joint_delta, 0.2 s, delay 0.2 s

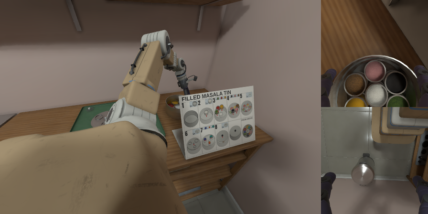R joints 116 34 -90 138 -84 23 105, 273 -212 125, 0 0 -100, 0 100 0, 126, tips 0 -74 146, 0 74 147. L joints -35 129 -35 65 23 53 -157, 401 645 122, 36 -19 -91, -47 -88 0, 126, tips 0 76 146, 0 -74 147. Torso joints 475. Base. Head 75 35. Camera 46 87 501, 22 78 -58, 96 -27 0

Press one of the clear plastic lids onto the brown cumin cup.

R500500500501500500501500 L601484396549486462520473t500482500i500520500 E499500
